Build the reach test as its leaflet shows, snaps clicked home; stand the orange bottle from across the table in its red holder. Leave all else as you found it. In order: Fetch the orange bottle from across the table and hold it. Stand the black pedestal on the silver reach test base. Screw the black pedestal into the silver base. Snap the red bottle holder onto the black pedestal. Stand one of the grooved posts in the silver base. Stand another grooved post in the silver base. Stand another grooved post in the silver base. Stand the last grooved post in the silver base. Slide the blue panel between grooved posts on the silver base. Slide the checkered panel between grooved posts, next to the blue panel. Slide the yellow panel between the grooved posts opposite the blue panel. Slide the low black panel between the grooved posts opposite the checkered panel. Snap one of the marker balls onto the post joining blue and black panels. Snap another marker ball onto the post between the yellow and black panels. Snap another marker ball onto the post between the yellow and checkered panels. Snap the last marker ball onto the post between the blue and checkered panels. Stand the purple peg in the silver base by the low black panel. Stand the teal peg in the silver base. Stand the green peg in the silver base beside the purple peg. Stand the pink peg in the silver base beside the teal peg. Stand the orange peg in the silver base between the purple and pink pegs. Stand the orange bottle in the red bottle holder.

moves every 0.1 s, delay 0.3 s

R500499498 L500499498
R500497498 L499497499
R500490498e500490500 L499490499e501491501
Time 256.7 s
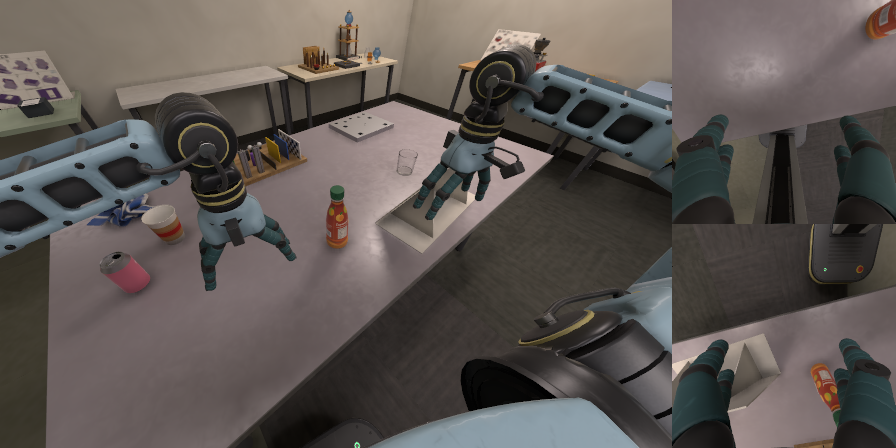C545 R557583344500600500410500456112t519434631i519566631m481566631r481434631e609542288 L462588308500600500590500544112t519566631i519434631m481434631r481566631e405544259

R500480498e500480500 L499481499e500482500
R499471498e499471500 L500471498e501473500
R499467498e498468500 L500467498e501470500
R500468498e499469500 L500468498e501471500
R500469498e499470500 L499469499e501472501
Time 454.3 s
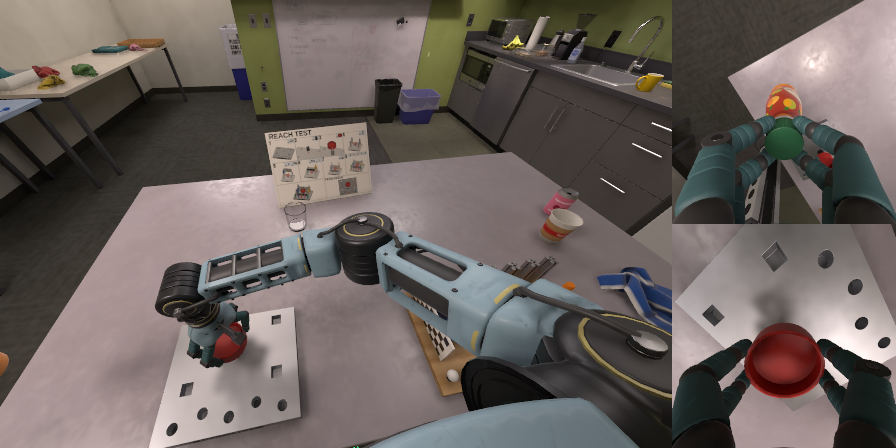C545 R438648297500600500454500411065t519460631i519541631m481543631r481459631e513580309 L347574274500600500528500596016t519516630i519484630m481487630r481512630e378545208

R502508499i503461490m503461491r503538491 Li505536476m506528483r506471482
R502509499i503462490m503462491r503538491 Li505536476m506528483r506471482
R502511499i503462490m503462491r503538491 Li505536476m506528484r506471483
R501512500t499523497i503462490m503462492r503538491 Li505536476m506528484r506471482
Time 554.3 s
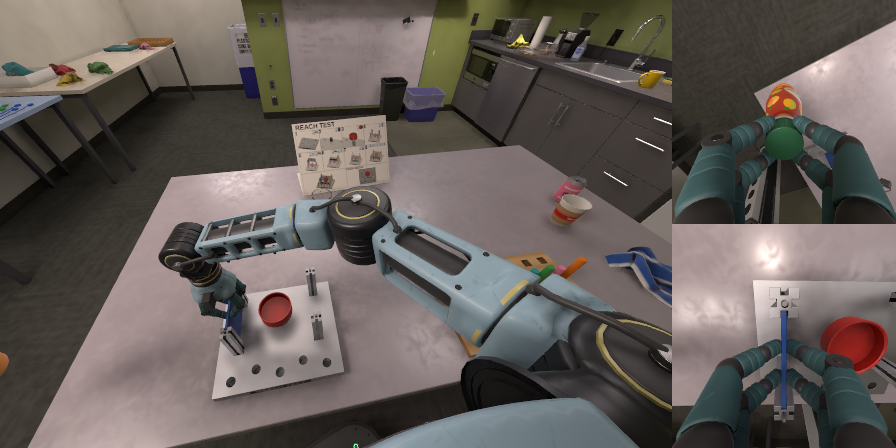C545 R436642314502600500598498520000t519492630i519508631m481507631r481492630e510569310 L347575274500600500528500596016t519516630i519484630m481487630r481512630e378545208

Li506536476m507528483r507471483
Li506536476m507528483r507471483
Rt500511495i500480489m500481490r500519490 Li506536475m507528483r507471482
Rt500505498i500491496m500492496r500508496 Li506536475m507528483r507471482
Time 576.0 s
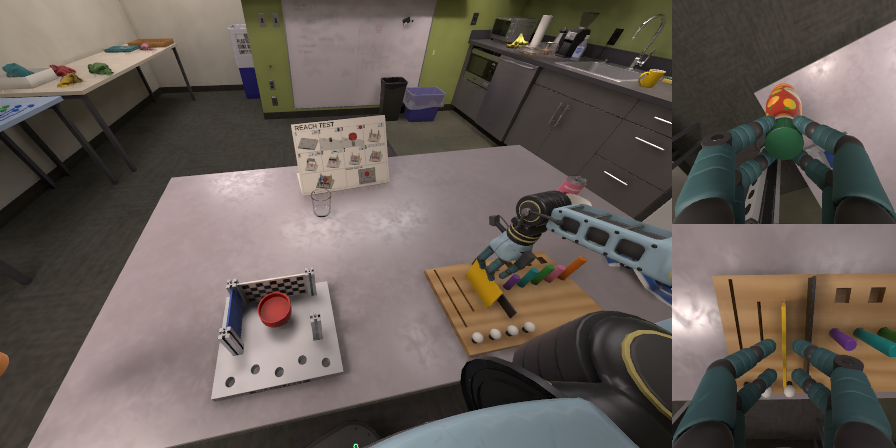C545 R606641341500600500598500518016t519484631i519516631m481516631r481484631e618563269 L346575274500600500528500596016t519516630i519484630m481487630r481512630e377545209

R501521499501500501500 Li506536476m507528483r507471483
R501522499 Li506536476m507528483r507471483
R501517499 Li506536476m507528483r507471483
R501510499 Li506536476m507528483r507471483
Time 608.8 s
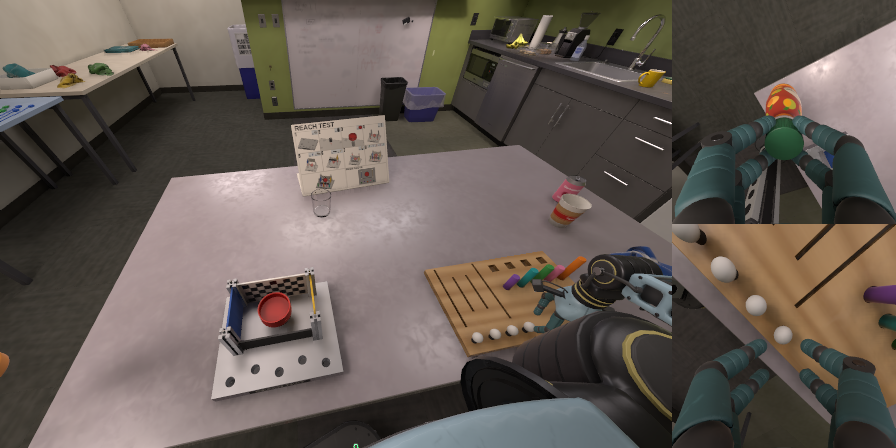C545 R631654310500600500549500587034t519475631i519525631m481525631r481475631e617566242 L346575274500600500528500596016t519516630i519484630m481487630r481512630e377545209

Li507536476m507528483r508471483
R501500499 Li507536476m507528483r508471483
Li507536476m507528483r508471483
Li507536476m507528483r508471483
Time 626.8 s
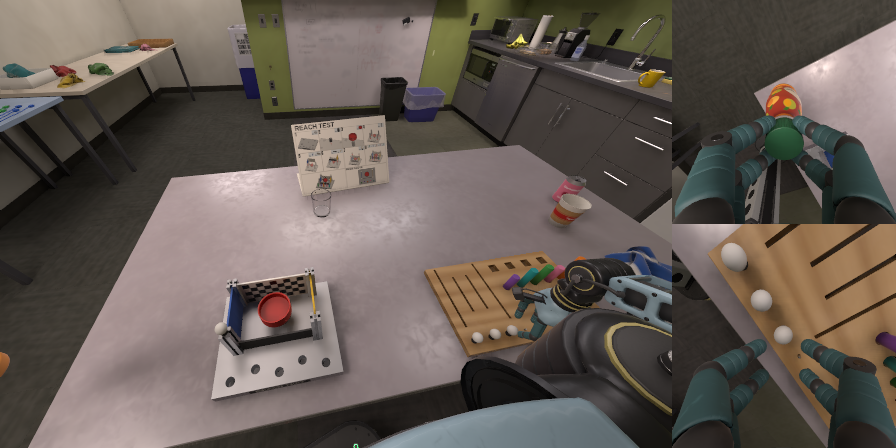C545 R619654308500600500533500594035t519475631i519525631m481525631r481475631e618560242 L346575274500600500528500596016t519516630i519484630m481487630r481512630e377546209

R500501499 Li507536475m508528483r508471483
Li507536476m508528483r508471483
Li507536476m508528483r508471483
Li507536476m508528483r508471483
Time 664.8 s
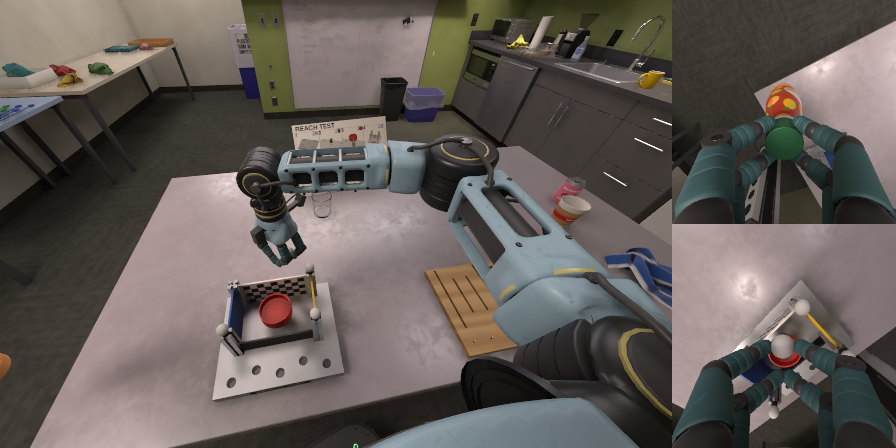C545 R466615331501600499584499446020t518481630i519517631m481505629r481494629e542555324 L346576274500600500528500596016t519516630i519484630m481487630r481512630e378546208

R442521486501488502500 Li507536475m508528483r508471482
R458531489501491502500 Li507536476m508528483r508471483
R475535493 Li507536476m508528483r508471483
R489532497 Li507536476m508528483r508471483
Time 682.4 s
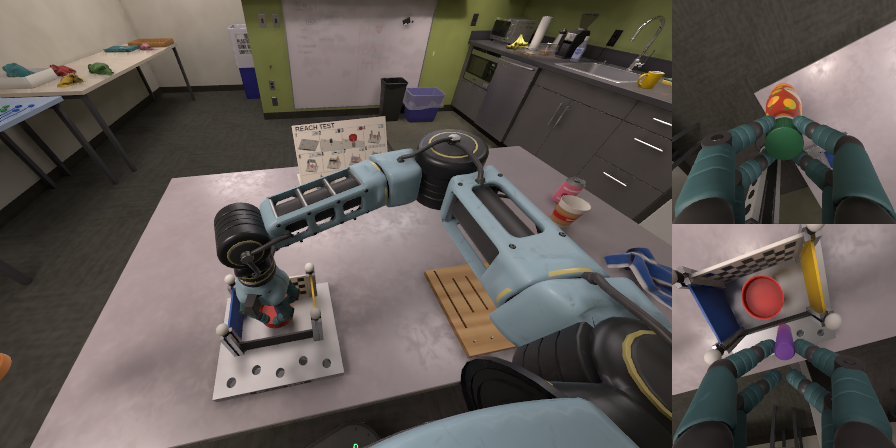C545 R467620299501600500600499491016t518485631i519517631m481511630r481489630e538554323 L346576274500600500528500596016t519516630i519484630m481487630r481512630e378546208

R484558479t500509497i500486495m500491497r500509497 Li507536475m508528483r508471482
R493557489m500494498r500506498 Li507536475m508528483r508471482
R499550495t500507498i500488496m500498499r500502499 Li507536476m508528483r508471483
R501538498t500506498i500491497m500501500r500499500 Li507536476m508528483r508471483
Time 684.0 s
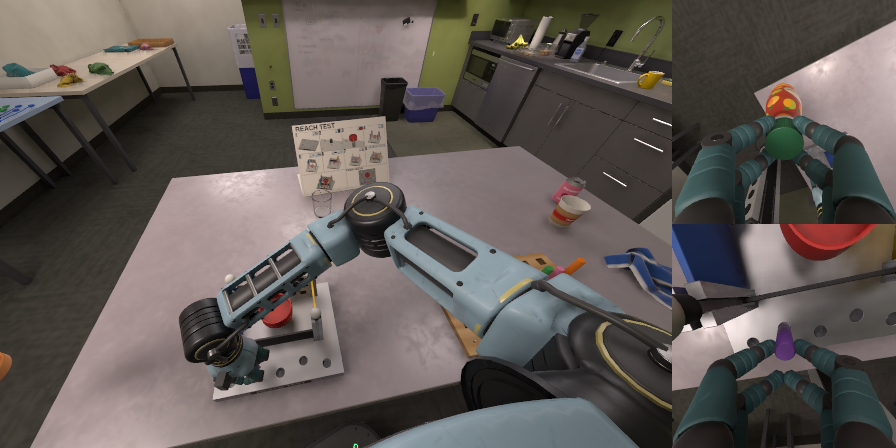C545 R452650283500600500600500501015t518486631i519517631m481507627r481493628e517570315 L347576274500600500528500596016t519516630i519484630m481487630r481512630e378546208

Ri500492498m500502501r500498501 Li507536475m508528483r508471483
Rt500504499i500493498m500503501r500497501 Li507536476m508528483r508471483
Rt500503499i500495498m500503501r500496501 Li507536476m508528483r508471483
Rm500504501r500496501 Li507536476m508528483r508471483
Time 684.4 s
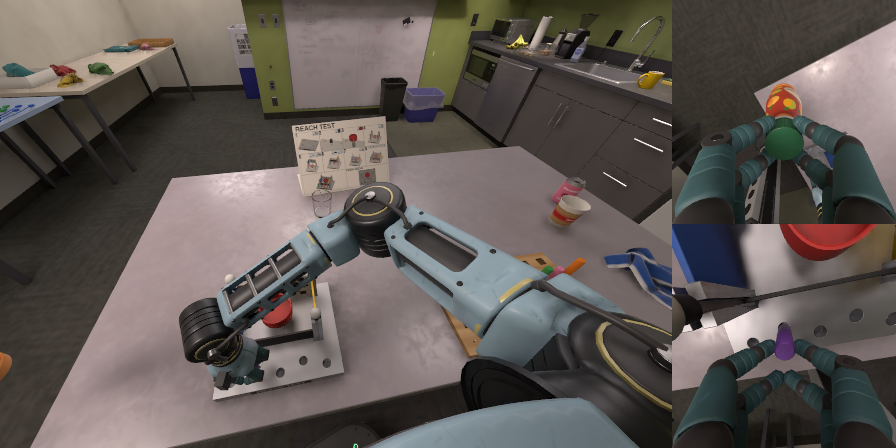C545 R452650283500600500600500501015t518485631i519516631m481508628r481492628e517570315 L347576274500600500528500596016t519516630i519484630m481487630r481512630e378546208

Rt500502499i500496499 Li507536475m508528483r508471482
Rm500503501r500497501 Li507536475m508528483r508471482
Rt500504498i500494498m500499500r500501500 Li507536476m508528483r508471483
R501499499t500506498i500490497m500495499r500505499 Li507536476m508528483r508471483
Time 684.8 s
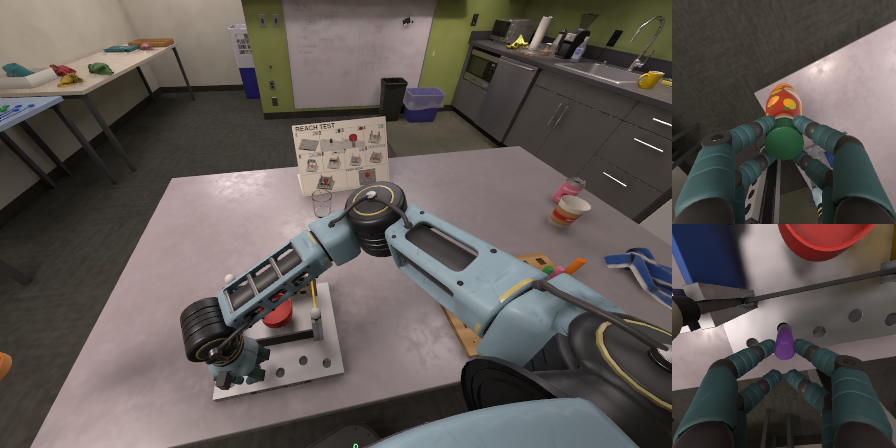C545 R452650283500600500600500501016t518485632i519517631m481510629r481489629e518570315 L347576274500600500528500596016t519516630i519484630m481487630r481512630e378546208

R500500499501500500500t500508497i500487495m500492497r500508497 Li507536476m508528483r508471483
R500501498i500487495r500507497 Li507536475m508528483r508471483
R501503499t500506498i500489496m500498499r500502499 Li507536475m508528483r508471483
R501504499t500505498i500491497m500501500r500499500 Li507536476m508528483r508471483
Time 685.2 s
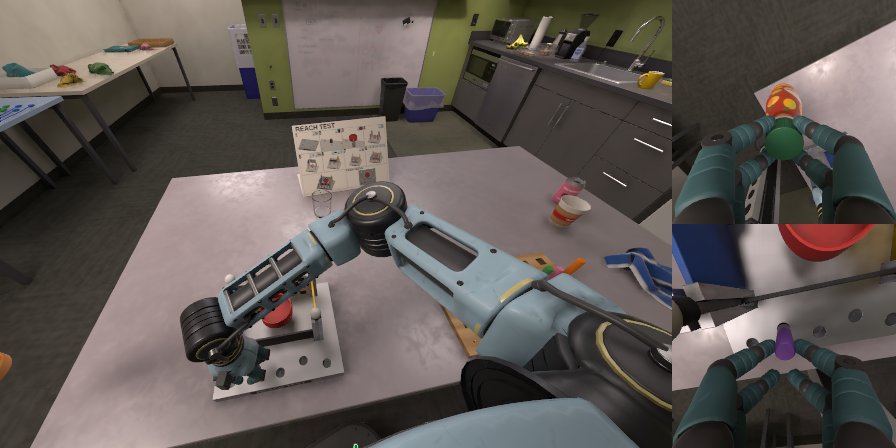C545 R452650283500600500600500501015t518485631i519517631m481510629r481490629e517570315 L347576274500600500528500596016t519516630i519484630m481487630r481512630e378546208

R502505499t500505499i500492498m500502501r500498501 Li507536476m508528483r508471483
R502506499i500493498m500502501r500498501 Li507536476m508528483r508471483
R502507499i500492497 Li507536475m508528483r508471482
R501507499t500504499i500493498m500502501r500498501 Li507536475m508528483r508471482
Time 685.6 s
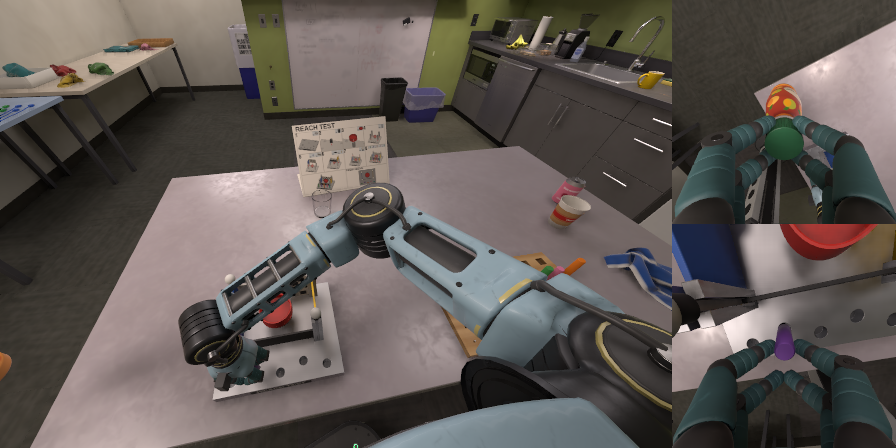C545 R452651283500600501600500501015t518485631i519516631m481507628r481492628e517570314 L347576274500600500528500596016t519516630i519484630m481487630r481512630e378546208

R501507499t500503499i500494498m500503501r500497501 Li507536476m508528483r508471483
R501507499i500495499m500503501r500497501 Li507536476m508528483r508471483
R502507500t500502499i500496499m500503501r500497501 Li507536476m508528483r508471483
R502507500i500497499m500503501r500497501 Li507536476m508528483r508471483
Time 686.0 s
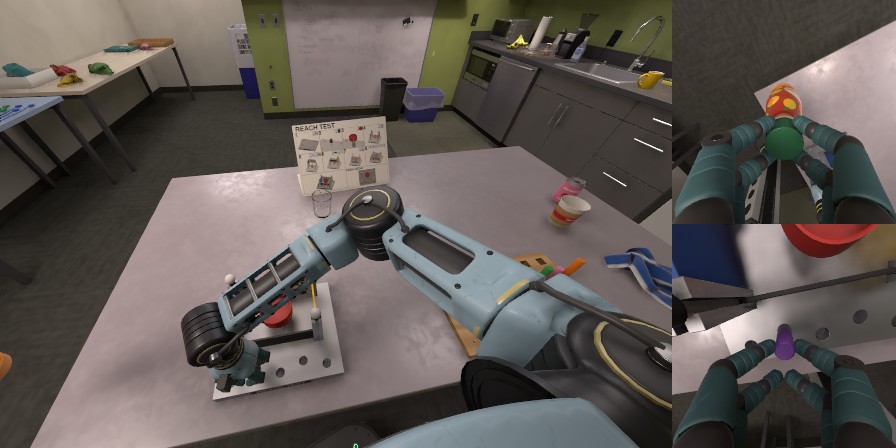C545 R452654282500600501600500501016t518485632i519517631m481509629r481490629e516572314 L347576274500600500528500596016t519516630i519484630m481487630r481512630e378546208

R502507500 Li507536475m508528483r508471483
R502507499i500496498m500501500r500499500 Li507536475m508528483r508471482
R501506499t500504499i500493498m500497499r500503499 Li507536476m508528483r508471483
R501505499t500506498i500491497m500495498r500505498 Li507536476m508528483r508471483
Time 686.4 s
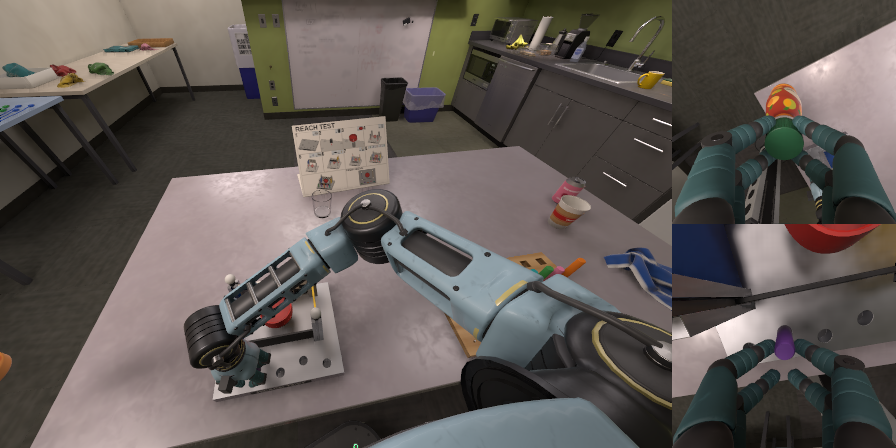C545 R452656283500600501600500501016t518485631i519517631m481512630r481487630e516573313 L347576274500600500528500596016t519516630i519484630m481487630r481512630e378546208

Rt500507497i500489496m500494497r500506497 Li507536476m508528483r508471483
Rt500506498i500490497m500496499r500504499 Li507536476m508528483r508471483
Ri500491497m500499500r500501500 Li507536475m508528483r508471482
Ri500490497m500499500r500501500 Li507536475m508528483r508471483
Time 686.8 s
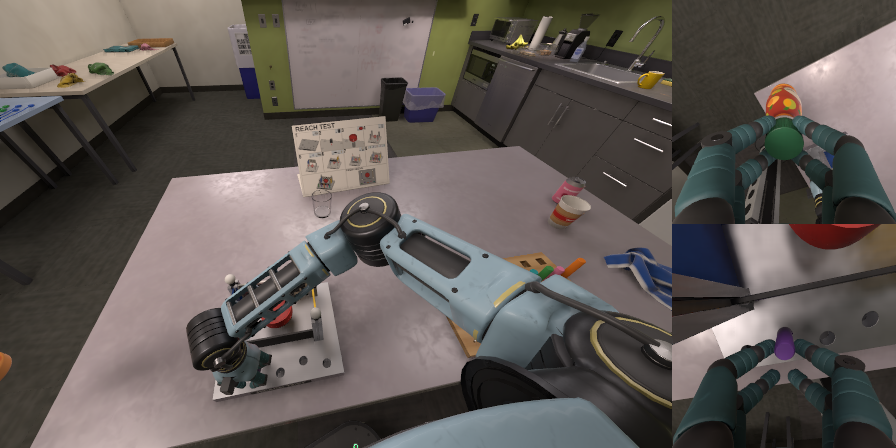C545 R452658282500600501600500501016t518485631i519517631m481511630r481489630e516574313 L347576274500600500528500596016t519516630i519484630m481487630r481512630e378546208

Ri500491497m500501500r500499500 Li507536476m508528483r508471483
R502499500t500504498i500492497 Li507536476m508528483r508471483
Li507536476m508528483r508471483
Rt500504499 Li507536476m508528483r508471483
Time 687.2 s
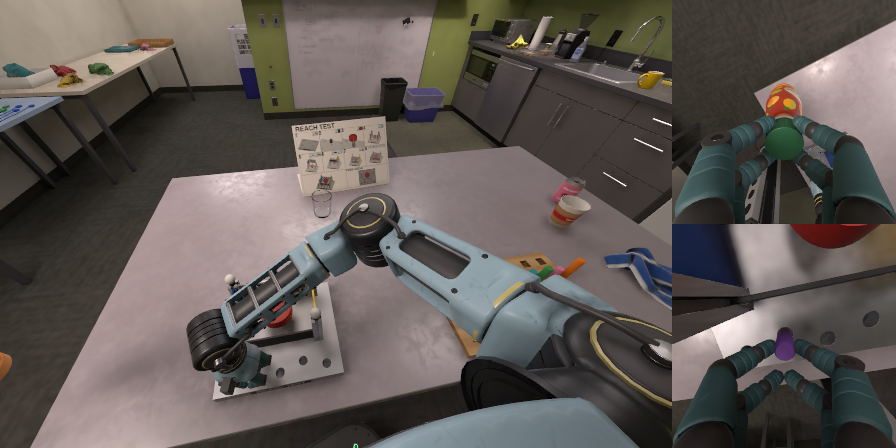C545 R452658283500600501600500501015t518486631i519517631m481508628r481492629e516574313 L347576274500600500528500596016t519516630i519484630m481487630r481512630e378546208

Li507536475m508528483r508471482
Li507536475m508528483r508471482
Li507536476m508528483r508471483
Rt500503499i500496499 Li507536476m508528483r508471483
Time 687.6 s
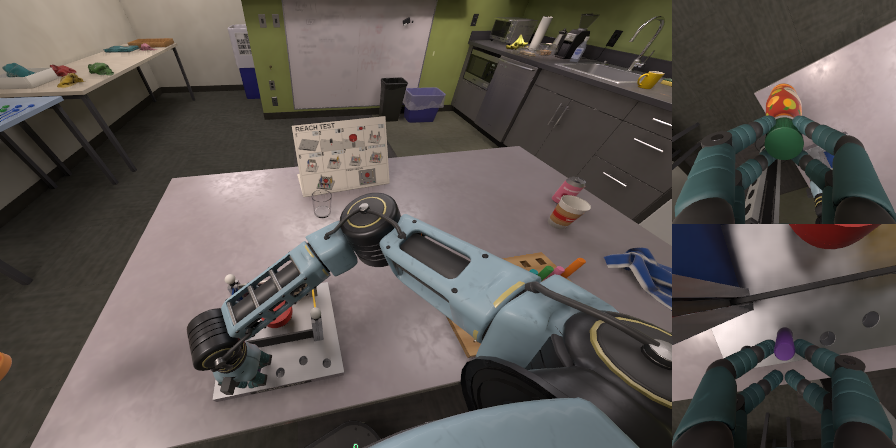C545 R452658283500600501600500501015t518485631i519516631m481509628r481491628e516574313 L347576274500600500528500596016t519516630i519484630m481487630r481512630e378546208

Rt500500499i500500499 Li507536476m508528483r508471483
R502499499t500498500i500502500m500502500r500498500 Li507536475m508528483r508471483
R502498499t500496500i500504500m500505500r500495500 Li507536475m508528483r508471483
R501493499t500493500i500507500m500510501r500490501 Li507536476m508528483r508471483
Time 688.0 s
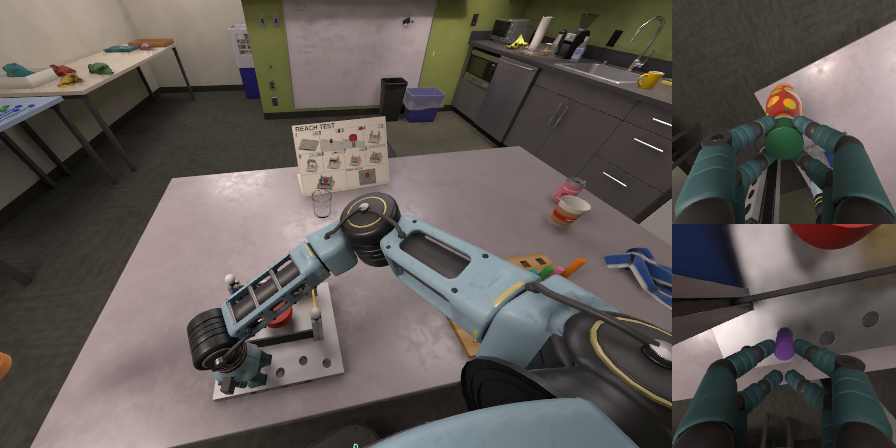C545 R452658283500600501600500501016t518485631i519517631m481509628r481491628e516574313 L347576274500600500528500596016t519516630i519484630m481487630r481512630e378546208

R501486499m500510502r500490502 Li507536476m508528483r508471483
R502474499499500500500i500502500m500509502r500492502 Li507536476m508528483r508471483
R502462500r500495501 Li507536475m508528483r508471482
R505449503m500504501r500496501 Li507536475m508528483r508471482
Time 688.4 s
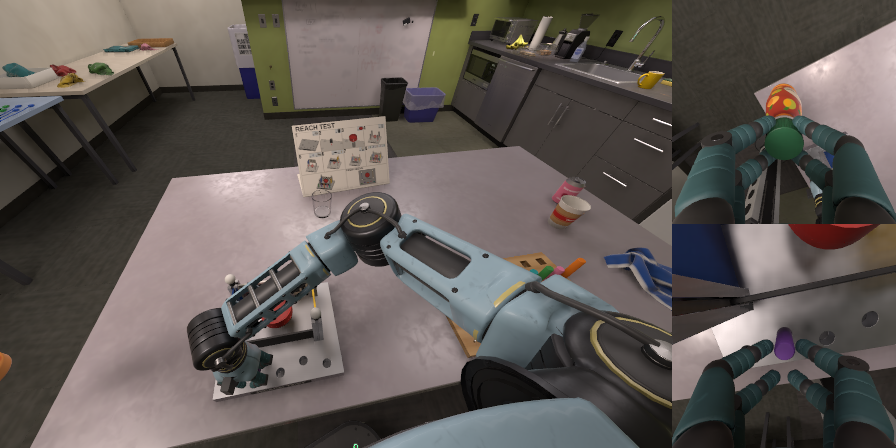C545 R452658282500600501600500501024t518480631i519521631m481513629r481487629e516574313 L347576274500600500528500596016t519516630i519484630m481487630r481512630e378546208

R512440507499501500500 Li507536476m508528483r508471483
R522438514500503500500 Li507536476m508528483r508471483
R533442523500505500500 Li507536476m508528483r508471483
R544452530500507500500 Li507536476m508528483r508471483
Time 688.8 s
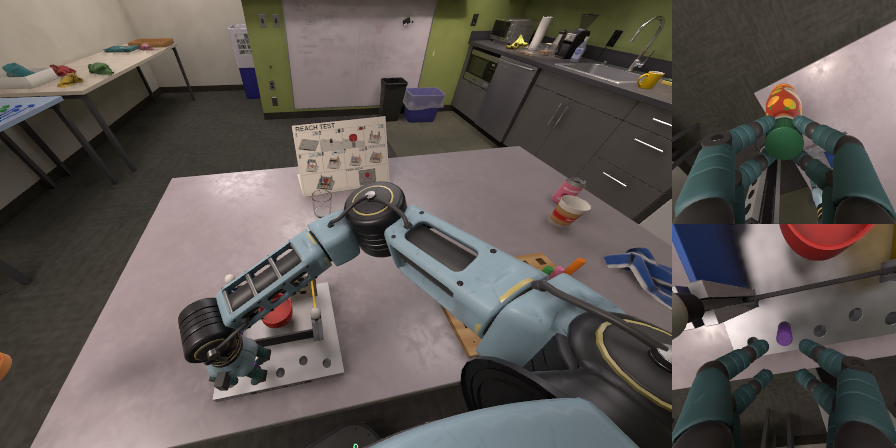C545 R452648283500600500600500501030t518477631i519523631m481522631r481479631e518569315 L347576274500600500528500596016t519516630i519484630m481487630r481512630e378546208

R553463535500508499500 Li507536475m508528483r508471483
R560474538500508499500 Li507536475m508528483r508471483
R564483539500509499500 Li507536476m508528483r508471483
R566490539500509499500 Li507536476m508528483r508471483
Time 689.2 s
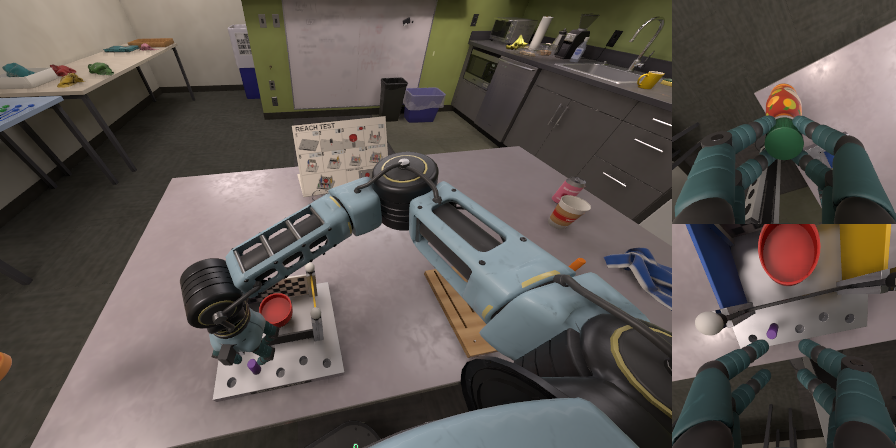C545 R460630289499600500600501497030t518477631i519523631m481523631r481477631e529559321 L347576274500600500528500596016t519516630i519484630m481487630r481512630e378546208

R567495538500510499500 Li507536476m508528483r508471483
R569499537500510499500 Li507536475m508528483r508471482
R570501536500510499500e574498484 Li507536475m508528483r508471482
R571501535500510499500 Li507536476m508528483r508471483
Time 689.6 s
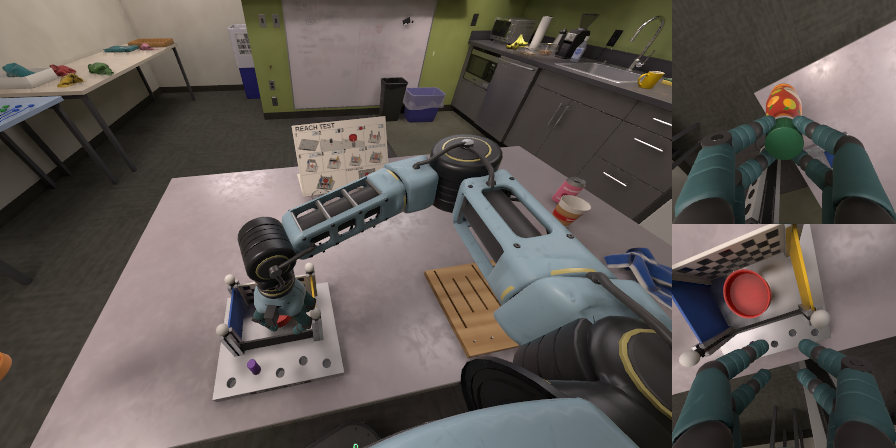C545 R478623300499600500599501487030t518477631i519523631m481523631r481477631e550555325 L347576274500600500528500596016t519516630i519484630m481487630r481512630e378546208

R571501533500509499500 Li507536476m508528483r508471483
R572502531499510499500 Li507536476m508528483r508471483
R572502530500510499500 Li507536475m508528483r508471483
R573502529500510499500 Li507536475m508528483r508471482
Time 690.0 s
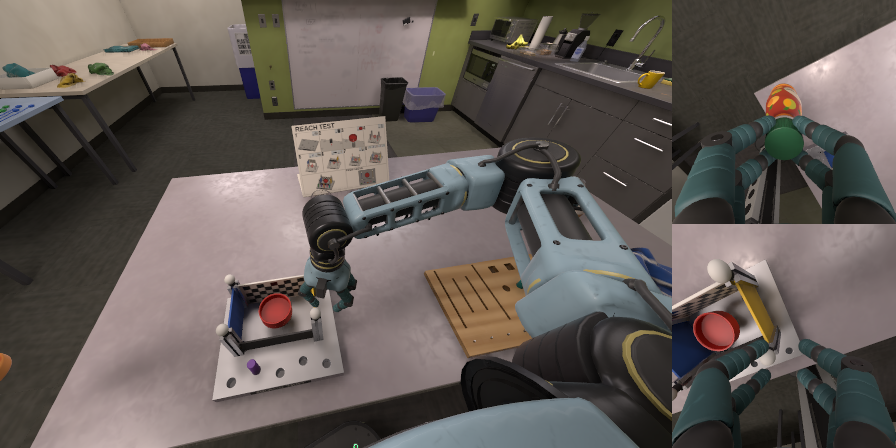C545 R498623312499600500597501477030t518477631i519523631m481523631r481477631e574555321 L346576274500600500528500596016t519516630i519484630m481487630r481512630e377546208

R574502528500510499500 Li507536476m508528483r508471483
R575502526500509499500 Li507536476m508528483r508471483
R576502524500509499500 Li507536476m508528483r508471483
R576502523500509499500 Li507536476m508528483r508471483
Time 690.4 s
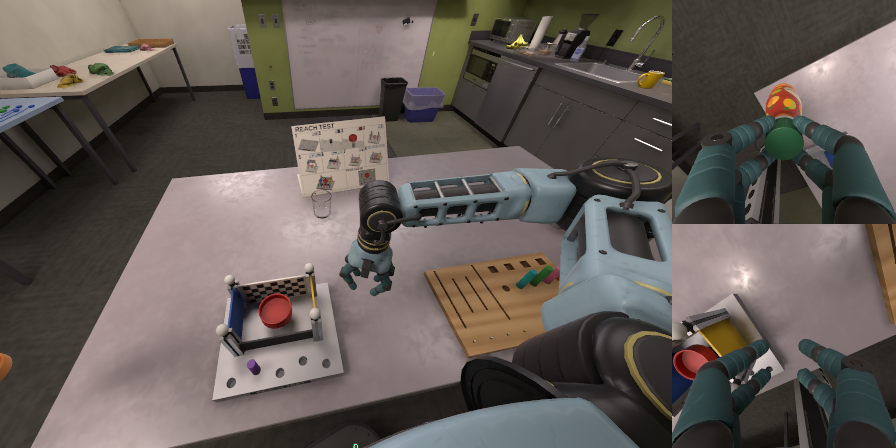C545 R519624322499600500595501467030t518477631i519523631m481523631r481477631e595557309 L346576274500600500528500596016t519516630i519484630m481487630r481512630e377546208

R577502521500510498500 Li507536475m508528483r508471483
R577502520500510498500e522508455 Li507536475m508528483r508471483
R577502518500510499500e519510457 Li507536476m508528483r508471483
R577502517500510499500 Li507536476m508528483r508471483
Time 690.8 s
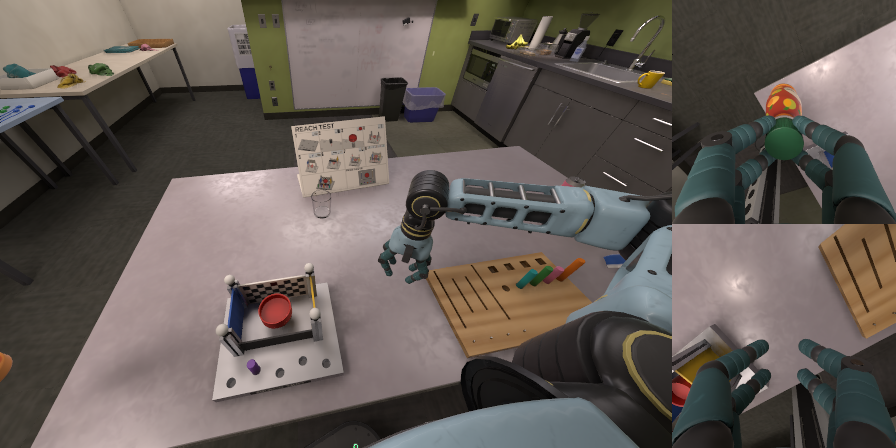C545 R544624331499600500590501457030t518477631i519523631m481523631r481477631e611560290 L346576274500600500528500596016t519516630i519484630m481487630r481512630e377546208

R578503514500510499500 Li507536476m508528483r508471483
R578503513500510499500 Li507536475m508528483r508471482
R579502511500510499500 Li507536475m508528483r508471482
R579502510501510499500e505504477 Li507536476m508528483r508471483
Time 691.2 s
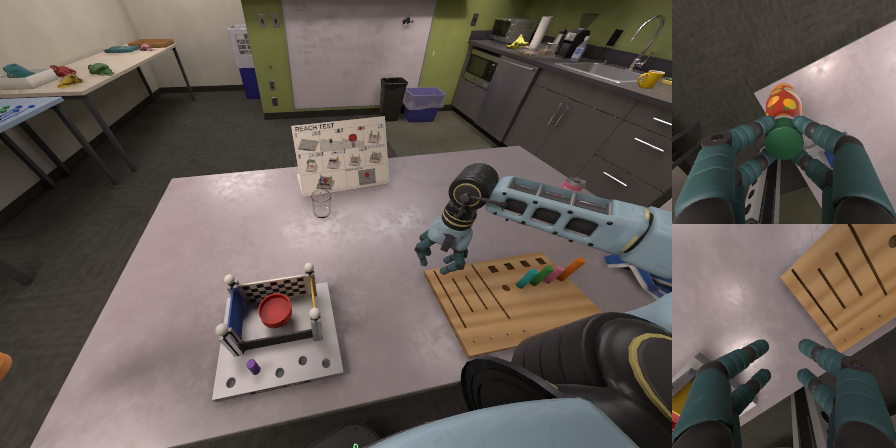C545 R563624337499600500586501449030t518477631i519523631m481523631r481477631e615562280 L346576274500600500528500596016t519516630i519484630m481487630r481512630e377546208

R579502508501510499500e503505483 Li507536476m508528483r508471483
R579503507501510499500 Li507536476m508528483r508471483
R579504505500509499500 Li507536476m508528483r508471483
R579507504500509499500 Li507536475m508528483r508471483
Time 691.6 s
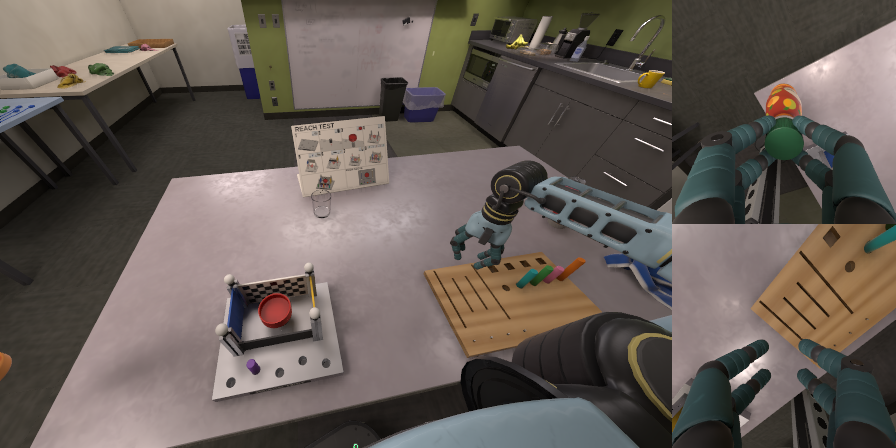C545 R586625341499600499580500440030t518477631i519523631m481523631r481477631e618563271 L346576274500600500528500596016t519516630i519484630m481487630r481512630e377546208

R578510502500509499500e500500502 Li507536475m508528483r508471483
R576516501500509499500e499501507 Li507536476m508528483r508471483
R572522499500509498500e498502511 Li507536476m508528483r508471483
R562529498501508498500e497502513 Li507536476m508528483r508471483
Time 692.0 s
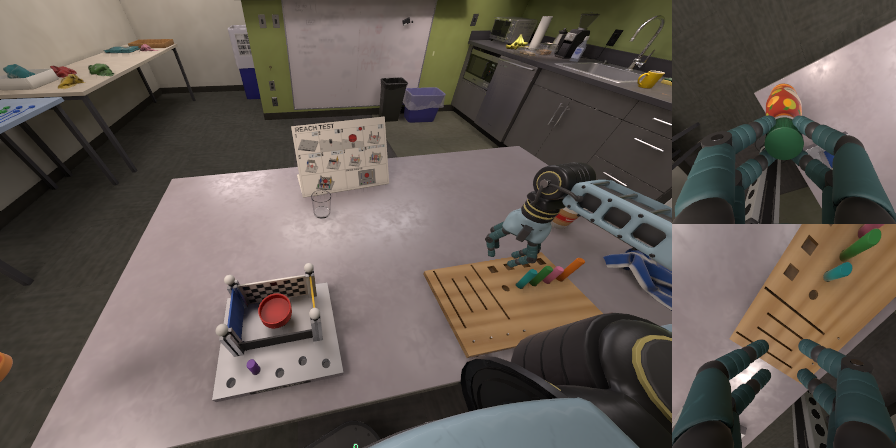C545 R610626343499600500574501433030t518477631i519523631m481523631r481477631e618564268 L346576274500600500528500596016t519516630i519484630m481487630r481512630e377546208

R546535498501506498500e497502516 Li507536475m508528483r508471482
R531535498e496502513 Li507536475m508528483r508471482
R517530498 Li507536476m508528483r508471483
R509521499 Li507536476m508528483r508471483
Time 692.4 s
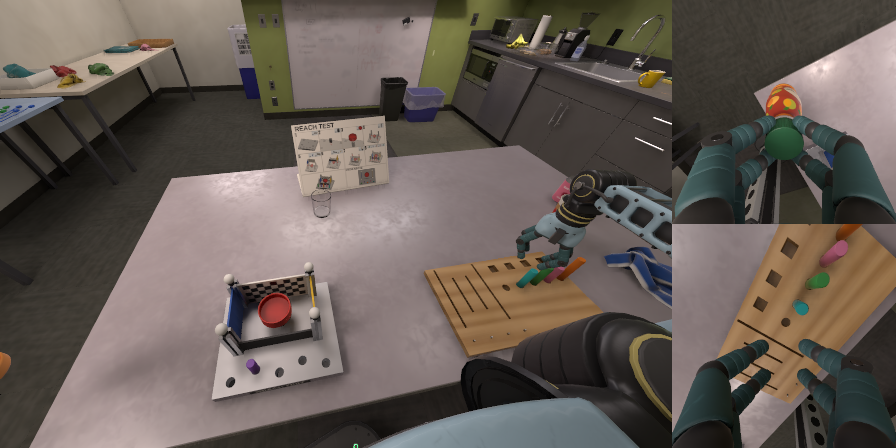C545 R631632344498600499567500426030t518477631i519523631m481523631r481477631e618564270 L346576274500600500528500596016t519516630i519484630m481487630r481512630e377546208

R504514498 Li507536476m508528483r508471483
Li507536475m508528483r508471483
Li507536475m508528483r508471483
R501501499 Li507536476m508528483r508471483
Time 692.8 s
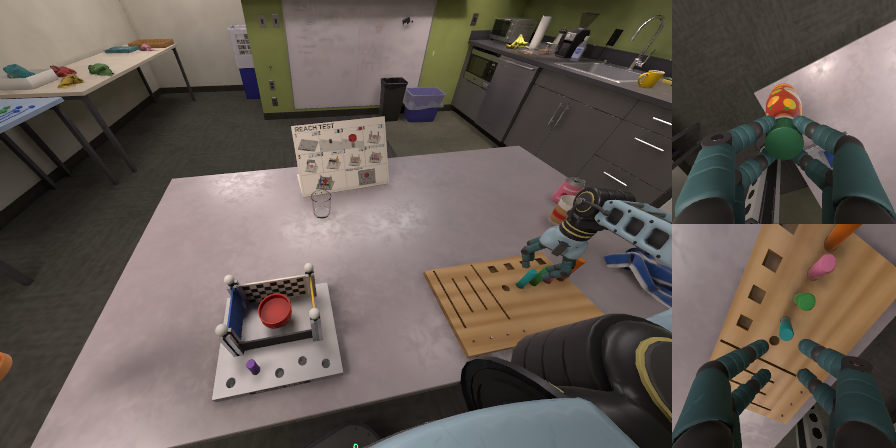C545 R639643344499600500565500424030t518477631i519523631m481523631r481477631e617565274 L346576274500600500528500596016t519516630i519484630m481487630r481512630e377546208

Li507536476m508528483r508471483
Li507536476m508528483r508471483
Li507536475m508528483r508471482
Li507536475m508528483r508471482
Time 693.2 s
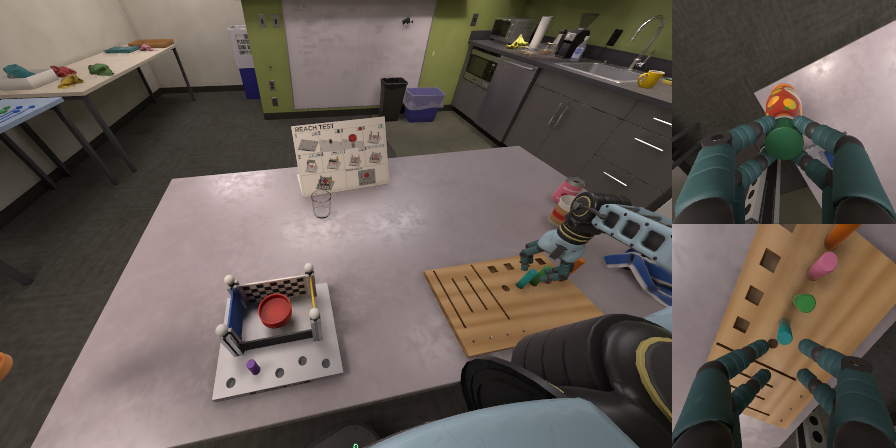C545 R639644344500600500565500424030t518477631i519523631m481523631r481477631e617565274 L346576274500600500528500596016t519516630i519484630m481487630r481512630e377546208

Li507536476m508528483r508471483
Li507536476m508528483r508471483
R499500498 Li507536476m508528483r508471483
Li507536476m508528483r508471483
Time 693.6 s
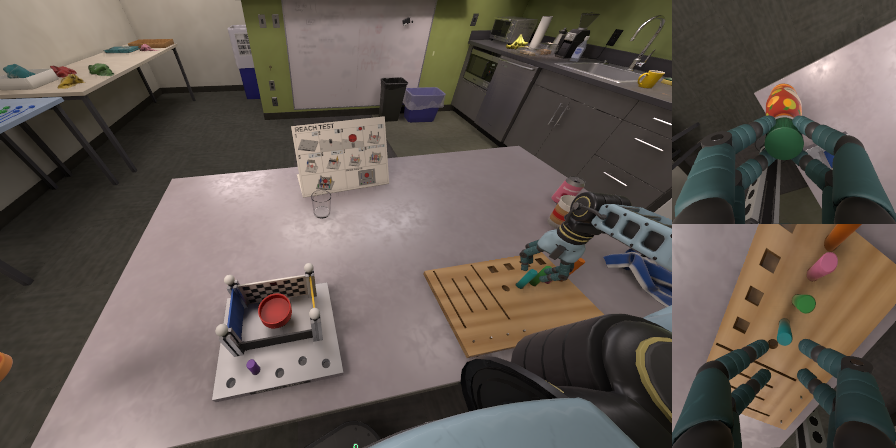C545 R639644344500600500565500424030t518477631i519523631m481523631r481477631e617565274 L346576274500600500528500596016t519516630i519484630m481487630r481512630e377546208

Li507536475m508528483r508471483
Li507536475m508528483r508471483
Li507536476m508528483r508471483
Li507536476m508528483r508471483
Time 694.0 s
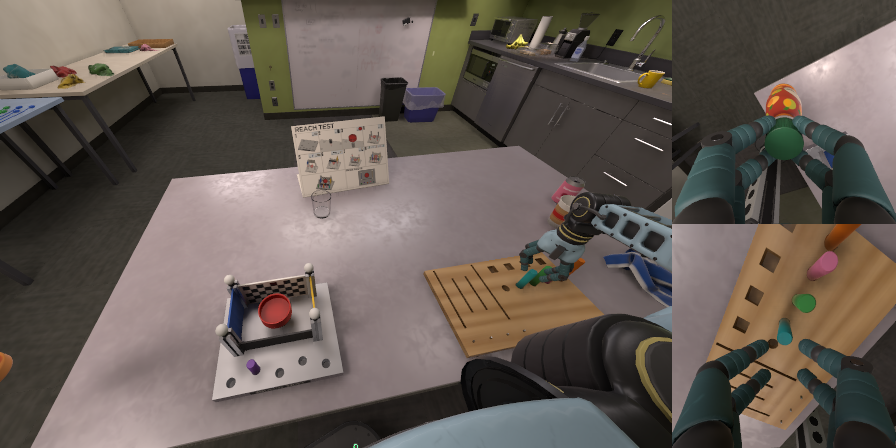C545 R639644344500600500565500424030t518477631i519523631m481523631r481477631e617565274 L346576274500600500528500596016t519516630i519484630m481487630r481512630e377546208

Li507536476m508528483r508471483
R501501499e500506500 Li507536475m508528483r508471482e501504503
R501507499 Li507536475m508528483r508471482
R502514498 Li507536476m508528483r508471483
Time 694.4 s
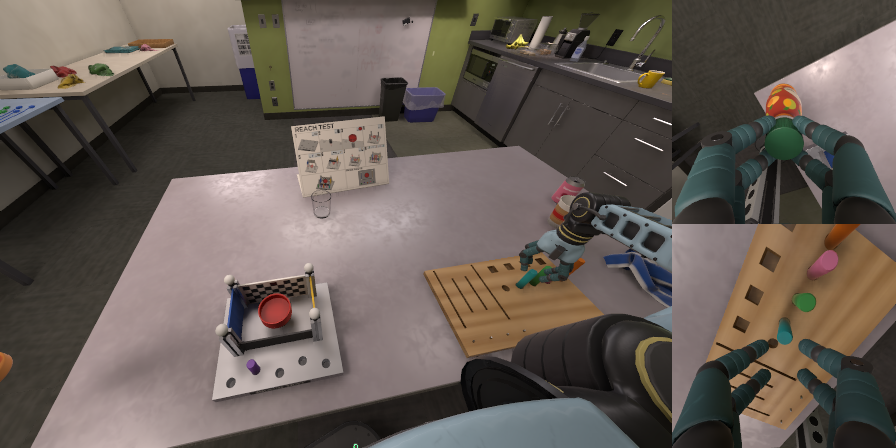C545 R639644344500600500565500424030t518477631i519523631m481523631r481477631e617565274 L346576274500600500528500596016t519516630i519484630m481487630r481512630e377546208

R501521498500501500500 Li507536476m508528483r508471483
R501524498 Li507536476m508528483r508471483
R501522499 Li507536476m508528483r508471483
R501516499 Li507536475m508528483r508471483
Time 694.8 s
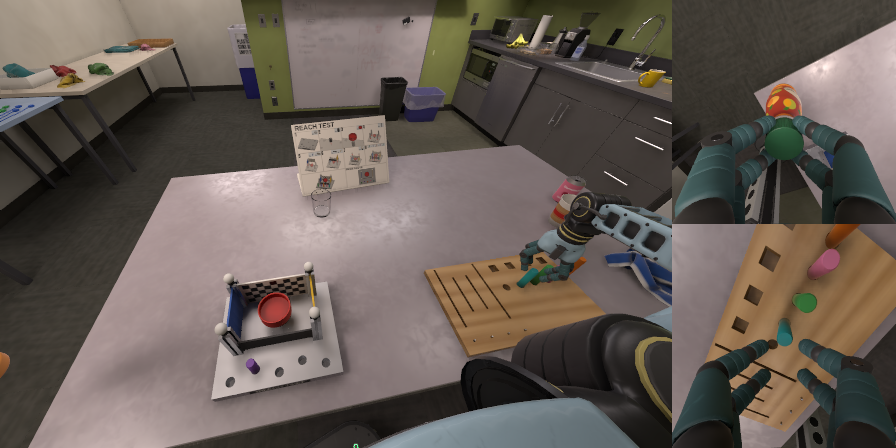C545 R639645344500600500565500424030t518477631i519523631m481523631r481477631e617565275 L346575274500600500528500596016t519516630i519484630m481487630r481512630e377546209

R501509499 Li507536475m508528483r508471482
Li507536476m508528483r508471483
Li507536476m508528483r508471483
Li507536476m508528483r508471483
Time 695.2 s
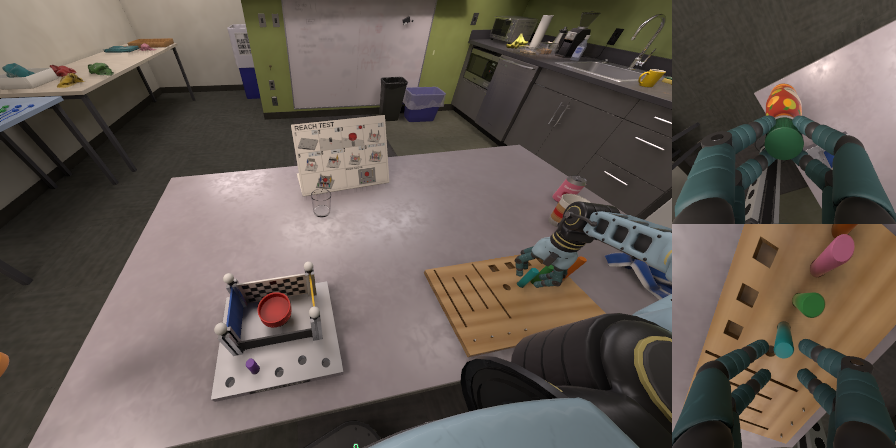C545 R639652343500600500564500423030t518477631i519523631m481523631r481477631e616565278 L346575274500600500528500596016t519516630i519484630m481487630r481512630e377546209

Li507536475m508528483r508471483
Li507536475m508528483r508471482
Rt500505500i500496500m500495500r500505500 Li507536476m508528483r508471483
Li507536476m508528483r508471483
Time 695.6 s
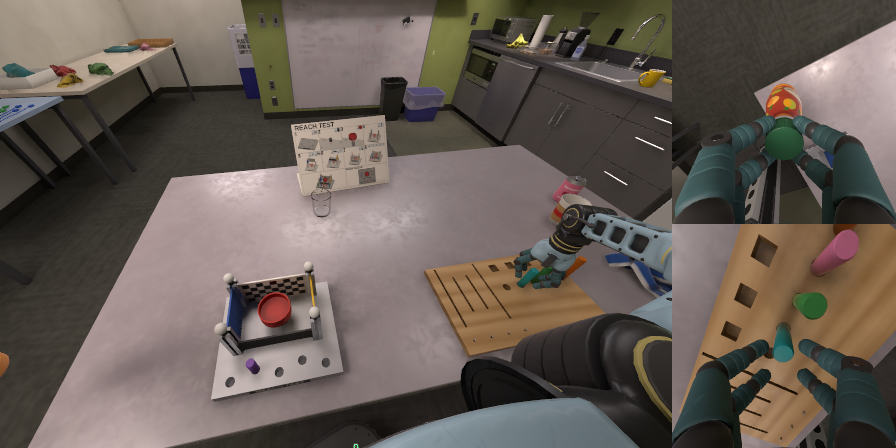C545 R639652343500600500564500423030t518477631i519523631m481523631r481477631e616565278 L346575274500600500528500596016t519516630i519484630m481487630r481512630e377546209

Rt500505500i500496500m500495500r500505500 Li507536476m508528483r508471483
Rt500505500i500496500m500495500r500505500 Li507536476m508528483r508471483
Ri500496500 Li507536475m508528483r508471482
Rt501500500i500499500m500499500r500501500 Li507536475m508528483r508471483
